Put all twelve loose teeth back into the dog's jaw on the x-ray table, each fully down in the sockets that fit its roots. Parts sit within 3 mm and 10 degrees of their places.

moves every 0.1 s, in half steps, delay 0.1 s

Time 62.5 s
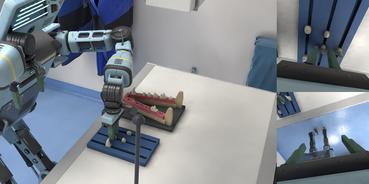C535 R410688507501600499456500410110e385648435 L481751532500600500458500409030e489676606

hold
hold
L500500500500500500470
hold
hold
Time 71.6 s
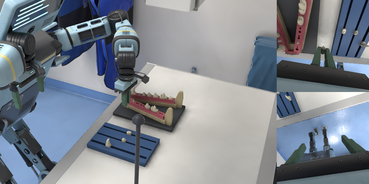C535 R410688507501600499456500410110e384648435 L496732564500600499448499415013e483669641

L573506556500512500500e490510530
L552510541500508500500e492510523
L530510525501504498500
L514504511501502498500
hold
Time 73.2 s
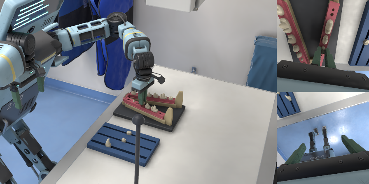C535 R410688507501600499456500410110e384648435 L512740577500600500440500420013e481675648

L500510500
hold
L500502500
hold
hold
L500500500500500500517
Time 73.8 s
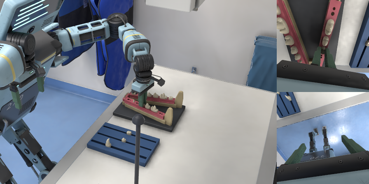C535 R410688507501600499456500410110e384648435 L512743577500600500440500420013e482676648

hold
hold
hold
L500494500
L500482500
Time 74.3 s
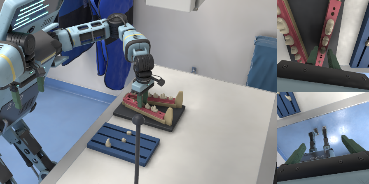C535 R410688507501600499456500410110e384648435 L512743577500600500440500420030e482676648

L497466490
L491448476
L482448451500496500500e509472466
L472466427500492500500e515472446
L467484414500490500500e519478430
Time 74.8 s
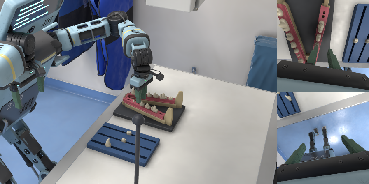C535 R410688507500600499456499410110e384648435 L509732570500600500442500419030e482672644

L465492408500490500500e518486426
L463498409501490502500e516492420
L463502409501490502500e512492419
L465504410498490501500e508492419
L465512410498490499500
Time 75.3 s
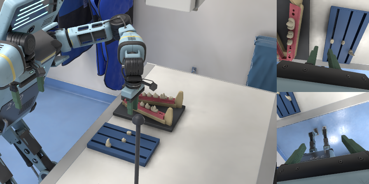C535 R410688507501600499456499410110e384648435 L500731546500600500450500413030e487668624

L467522416500490500500
L470534425500492500500
L478540446500492500500
L490536474
L498522492
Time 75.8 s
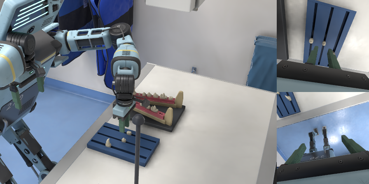C535 R410688507501600499456500410110e384648435 L492739527500600501457500410030e487671604

L500510500498498499500
hold
L500500500500500500500
hold
hold
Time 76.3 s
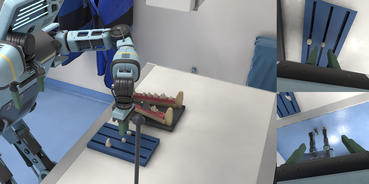C535 R410688507501600499456500410110e384648435 L492741527500600500458500409030e488672603

L500522500
L498544501
L500552500e502520493
L500548500
L500532500
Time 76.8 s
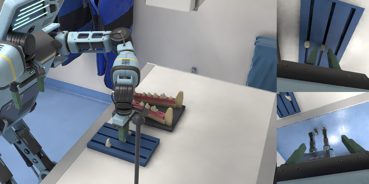C535 R410688507500600499456500410110e384648435 L492749526500600500458500409030e488676602

L500518500
hold
hold
L500500500500500500470
hold
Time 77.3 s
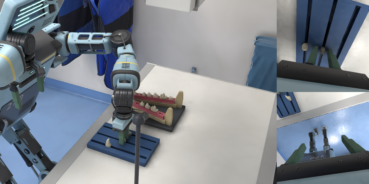C535 R410688507501600499456500410110e384648435 L492753526500600500458500409030e488678601

hold
hold
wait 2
L500486500
L501470502
L502444508
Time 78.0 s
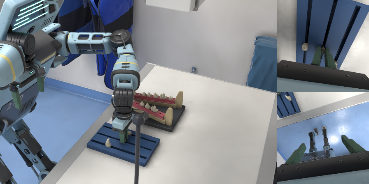C535 R410688507501600499456500410110e384648435 L492752527500600500458500409013e488678601

L506428519500504500500
L513426544500506500500
L518440570500508500500e498468571
L523460587501510502500e496478587
L525476595501510502500e493488590
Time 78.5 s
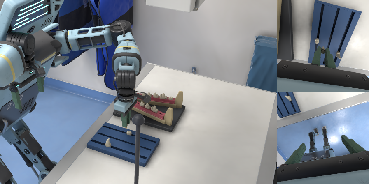C535 R410688507501600499456500410110e384648435 L494735536500600499455500411013e488669612

L527488598502510501500
L527494598502510499500
L527500598500510500500
L527502598500510500500
L525504595502510499500e473512581
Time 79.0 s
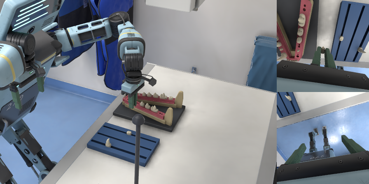C535 R410688507501600499456500410110e384648435 L501732562500600499446500416013e484670637

L523506585502510499500e473506566
L516508562e479506548
L511510536500504500500e488510529
L504506515
hold
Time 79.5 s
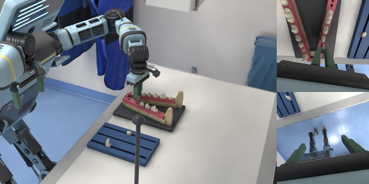C535 R410688507500600499456499410110e384648435 L506734581500600500440500420013e479673653

hold
hold
L500512500
L500524500
L500528500
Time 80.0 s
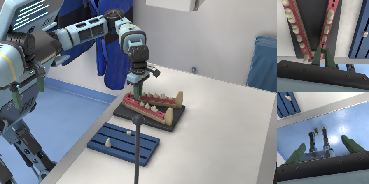C535 R410688507501600499456500410110e384648435 L507734581500600500440500420013e478673653

L502526499
L500524500
L500522500
L500516500
L500510500
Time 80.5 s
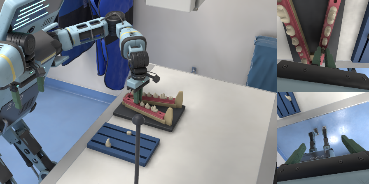C535 R410688507501600499456500410110e384648435 L507741581500600500440500420013e479676653

hold
hold
hold
L500500500500500500517
hold
hold
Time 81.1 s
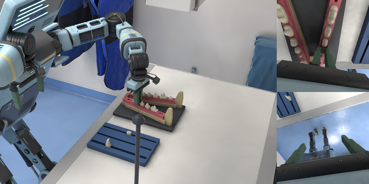C535 R410688507501600499456500410110e384648435 L507743581500600500440500420018e479676653

hold
L500494500
L500482500
L497464490
L495448474500498500500
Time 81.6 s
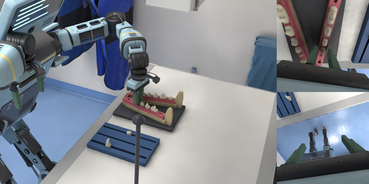C535 R410688507501600499456500410110e384648435 L507741581500600500440500420030e479676653

L490448451500494500500e514470461
L485466425500490500500e523470435
L482484409500488500500e526478424
L478494404500488500500e525488416
L478502404500488500500e522490410
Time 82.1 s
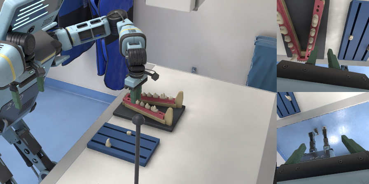C535 R410688507501600499456499410110e384648435 L504731566500600500445500416030e483670641

L478508404500488500500e517494410
L480520410500488500500e513500415
L482538424498488501500
L488542445498490501500
L494536473500494500500
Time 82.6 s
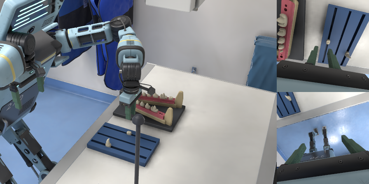C535 R410688507501600499456500410110e384648435 L498735542500600500455500411030e488669618

L499522490
L500510500
hold
hold
L500500500
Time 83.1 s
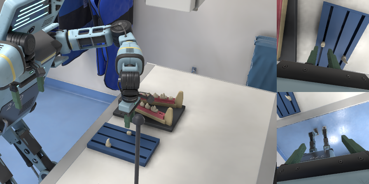C535 R410688507501600499456500410110e384648435 L497740539500600500458500409030e488672614

L500512500
L500532500
L500548500
L500552500
L500542500
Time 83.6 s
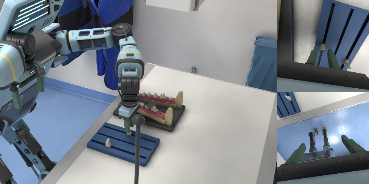C535 R410688507501600499456500410110e384648435 L497748539500600500458500409030e489675613

L498524501
L500510500
L500504500
hold
L500500500500498500470
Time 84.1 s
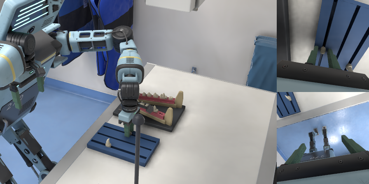C535 R410688507501600499456500410110e384648435 L497753538500600500458500409030e489678613

hold
hold
hold
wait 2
L500488500
L500472500e497480505
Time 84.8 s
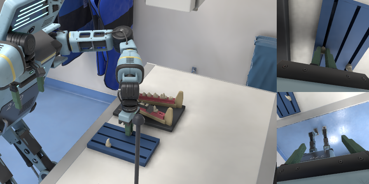C535 R410688507501600499456500410110e384648435 L497753538500600500458500409015e489678613

L505446503500502500500e496468507
L512426507500504500500e496464514
L531426520500508500500e493468527
L552434535500510500500
L568456547501512502500
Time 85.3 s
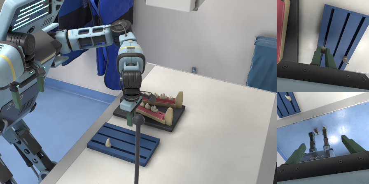C535 R410688507501600499456500410110e384648435 L500738540500600500455500411015e488671616

L578476552500512500500
L583492555500512500500
L583500555500512500500
L578504552502512499500
L570506548501512498500e500508508
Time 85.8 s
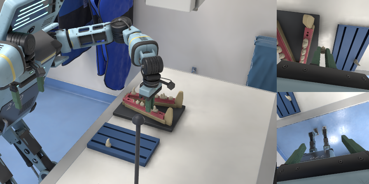C535 R410688507501600499456500410110e384648435 L521732554499600499446499416015e488672624

L549508534499508498500e499502504
L529508521499504498500
L513506509
hold
hold
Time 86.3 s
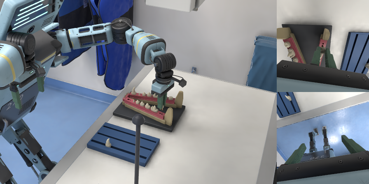C535 R410688507501600499456500410110e384648435 L532734562500600500441500420015e488673625

L500500500500502500500
hold
hold
L500512500
L500524500
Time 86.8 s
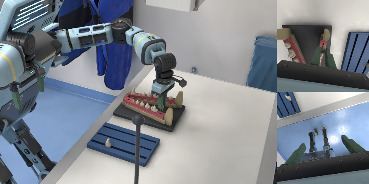C535 R410688507501600499456500410110e384648435 L532734562500600500440500420015e488673625

L500530500
L499528498
L499524498
L500520500
L500514500
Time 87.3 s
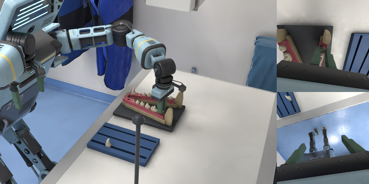C535 R410688507501600499456500410110e384648435 L532740562500600500440500420015e488676625

L500510500
hold
L500502500
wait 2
L500500500500500500515
hold
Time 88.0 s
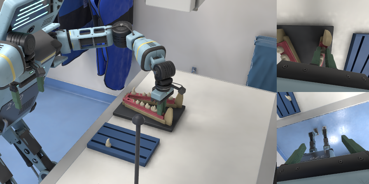C535 R410688507501600499456500410110e384648435 L532743562500600500440500420015e488678625

hold
hold
L500494500
L500482500
L492464494500498500500
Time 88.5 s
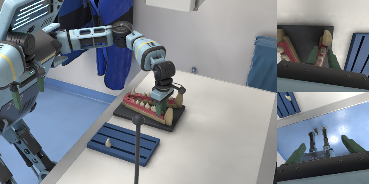C535 R410688507501600499456500410110e384648435 L532742562500600500440500420030e488677625

L475448480
L454452463500496500500
L433468449500494500500
L420484440501492502500e498478478
L417492437501492502500e498478471
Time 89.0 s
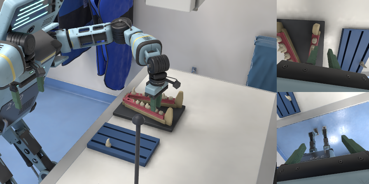C535 R410688507501600499456500410110e384648435 L523732555500600500442500418030e488672624

L418496439500492500500
L417498437500492500500
L417500437500492500500
L417504437501492502500
L419506436499492502500e495488445
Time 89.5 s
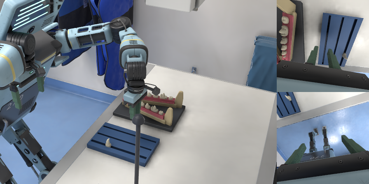C535 R410688507501600499456499410110e384648435 L501731538500600500449500414030e487668614

L419512438498492501500e493490440
L423520441500492500500
L429532448500492500500
L449538461498492501500
L473536479
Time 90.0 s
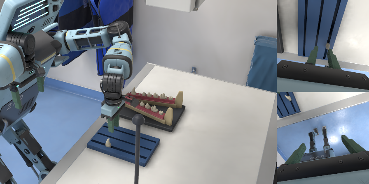C535 R410688507501600499456499410110e384648435 L480735522500600500456500410030e486668598

L491524492500498500500
L498510499
L500502500
hold
hold
